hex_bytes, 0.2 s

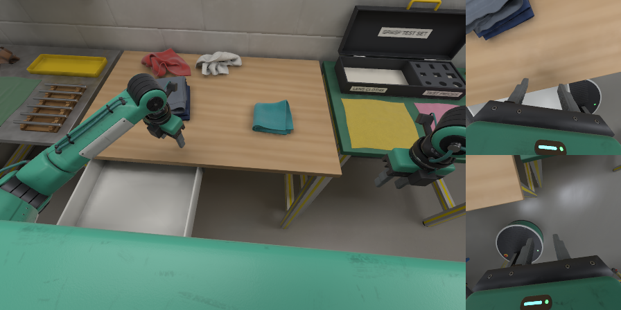R 398 507 243, 0 100 1, 100 0 -9, 40. L -194 562 423, 3 99 10, 87 2 -49, 62. Base. Head 5 57. Camera 1439, 0 84 54, 100 0 0

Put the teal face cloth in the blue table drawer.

7FF804801800800800A2199E8E482B7D77D976D6E8800800800800800
